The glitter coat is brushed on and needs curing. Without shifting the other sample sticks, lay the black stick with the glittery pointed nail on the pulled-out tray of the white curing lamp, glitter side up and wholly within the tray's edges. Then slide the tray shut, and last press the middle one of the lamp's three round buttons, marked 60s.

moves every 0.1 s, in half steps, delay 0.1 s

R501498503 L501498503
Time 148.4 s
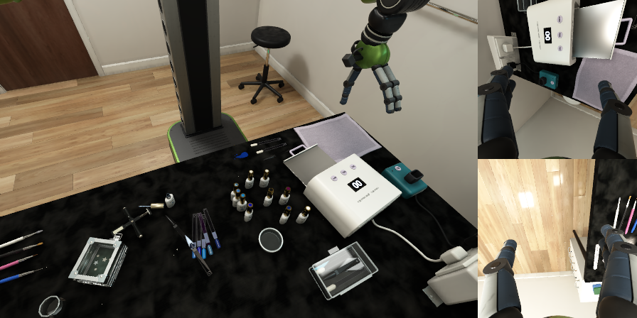C551 R350591356500600500542500409126t500425646i512574647m488574647e394526419 L589587374520588457463548580126t500575645i512426647m488426647e547524463

L501498503
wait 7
R506496501500498500500t500501500i500499500m500499500 L500498504500502500500t500499500i500501500m500501500
R536496488496488500500t500509500i500491500m500491500 L502500514502512495500t500495500i500505500m500505500
R572496473492474503500t500512500i500488500m500488500 L506500525507522490500t500495500i500505500m500505500
R609496459489462504500t500511499i500489499m500489499 L509500537511534485500t500495500i500505500m500505500
R631496450487452505500t500510499i500490499m500490499 L511502543514540484500t500495500i500504500m500504500
R642494444487448505500t500511500i500489500m500489500 L512502547515544482500t500495500i500505500m500505500
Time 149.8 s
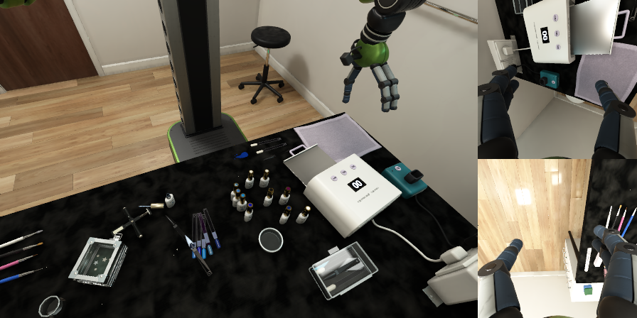C551 R357591353499600497551498414108t500437646i512562647m488562647e399529420 L589587376520588457472547584121t500570646i512432647m488432647e547526464

R647496442486446507500t500512500i500488500m500488500 L512502547515546481500t500496500i500504500m500504500
R647496444487448505500t500512500i500488499m500488499 L511502549518546480500t500496500i500504500m500504500
R647496442484448506500t500512495i500488494m500488494 L512500547518546480500t500496500i500504500m500504500
R646496441485448504500t500512490i500487489m500487489 L512500547518546480500t500496500i500504500m500504500
R647496442485446504500t500513485i500487486m500487486 L512500547516546479500t500496500i500504500m500504500
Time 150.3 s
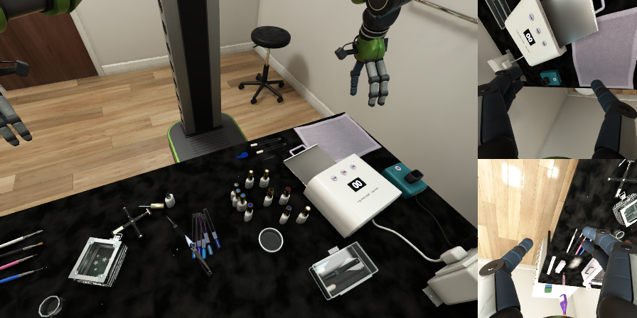C551 R384590342498599488577494436072t500455644i512543645m488543645e412533423 L591588385519590461503539592107t500562646i512439647m488439647e544530469

R647496442485446504500t500512489i500489490m500489490 L511502549516546479500t500496500i500504500m500504500
R647498442485446504500t500511494i500490495m500490495 L512502547515546481500t500496500i500504500m500504500
R646496441484446506500t500510498i500491498m500491498 L513502548515546481500t500496500i500504500m500504500
R646496441484446506500t500511499i500488499m500488499 L512502547515546481500t500496500i500504500m500504500
R646496441485446504500t500502499i500498499m500498499 L512500547516546479500t500496500i500504500m500504500
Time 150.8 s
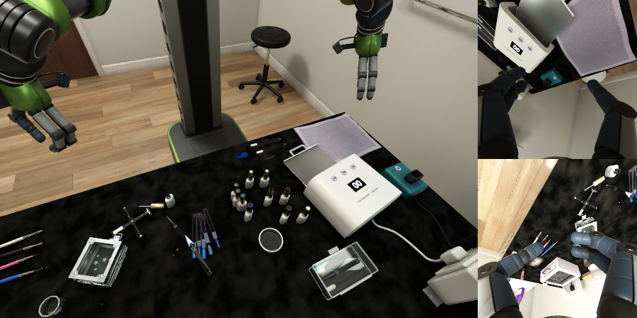C551 R412590330500598479594493467035t500473630i512525631m488525631e423534422 L593588393519592465536527589095t500556646i512444647m488444647e541535476

R646496441485448504500t500504498i500497499m500497499 L512500547516546479500t500496500i500504500m500504500
R646496441487448505500t500501500 L512502547516546479500t500496500i500504500m500504500
R646496441487446505500t500503499i500497500m500497500 L512502547516546479500t500496500i500505500m500505500
R646496441485446504500t500503499i500497500m500497500 L512502547516546479500t500496500i500505500m500505500
R646496441485446504500t500503501i500498501m500498501 L511502549516546479500t500496500i500505500m500505500
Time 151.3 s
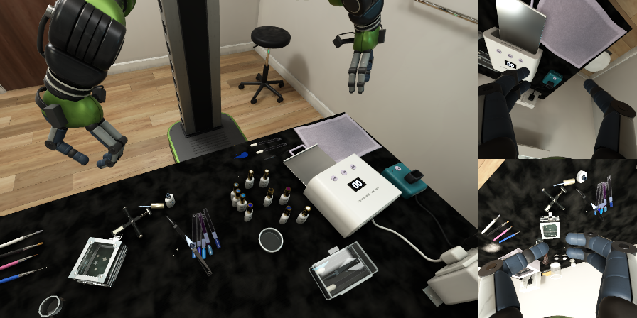C551 R439590318505596471600495502023t500479629i512519630m488519630e434530418 L596589402521592468564512576083t500550646i512450647m488450647e537540485

R646496441484446506500t500501500i500499500m500499500 L511502549515546481500t500496500i500505500m500505500
R643494442484448506500t500503499i500498499m500498499 L509500548515546481500t500496500i500505500m500505500
R630496447487452505500t500501500i500499500m500499500 L510500546515546481500t500496500i500505500m500505500
R609496458488460503500t500502499i500498499m500498499 L510500546516546479500t500495500i500505500m500505500
R574496472493472501500t500499501i500501501m500501501 L510502546516546479500t500495500i500505500m500505500
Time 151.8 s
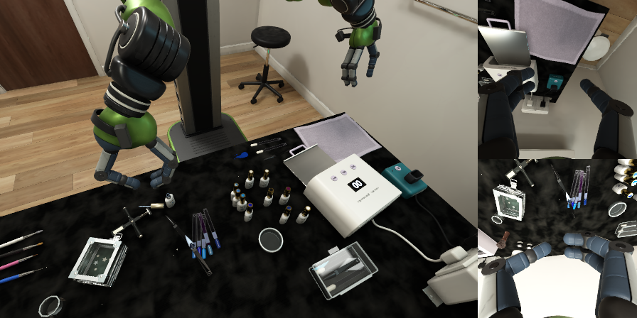C551 R466589306512593466593501536016t500483628i512517630m488517630e445520411 L598589410524593471584495554070t500545646i512458647m488458647e533545495

Rt500501500i500499500m500499500 L510502546516546479500t500495500i500505500m500505500
Rt500502500i500498500m500498500 L509502544515542482500t500495500i500505500m500505500
Rt500499500i500500501m500500501 L508500536511536485500t500495500i500505500m500505500
Rt500499501 L504498524507524490500t500495500i500505500m500505500
Lt500495500i500505500m500505500
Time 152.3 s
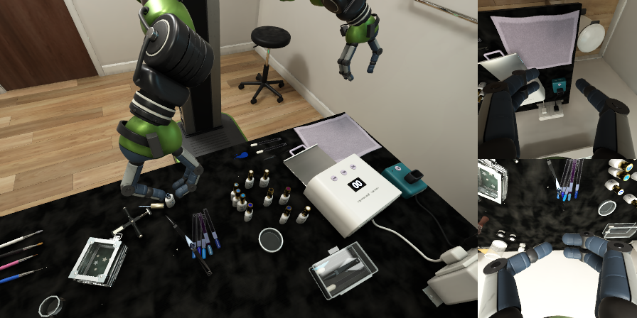C551 R476589302516592465588502547014t500484628i512515630m488515630e450513406 L600590418527593473594480527055t500537646i512465647m488465647e528548505

L501500507502506496500t500495500i500505500m500505500
L500500504t500495500i500505500m500505500
Lt500494500i500505500m500505500
Lt500494500i500505500m500505500
Lt500494500i500506500m500506500
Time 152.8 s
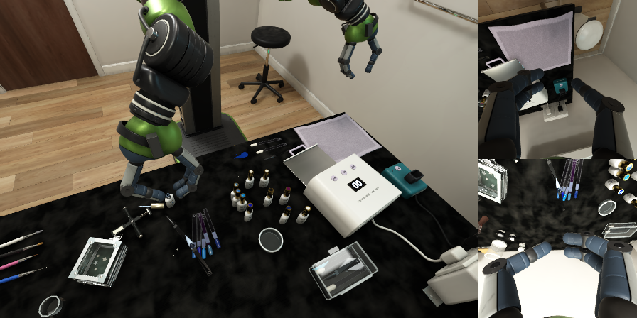C551 R476589302516592465588502547016t500483629i512516631m488516631e450513406 L600590420528592473595477520041t500530646i512472647m488472647e527548508

Lt500494500i500505500m500505500
R498496505 Lt500494500i500505500m500505500
R498494505 L498498504t500494500i500505500m500505500
Lt500494500i500505500m500505500
Lt500494500i500506500m500506500
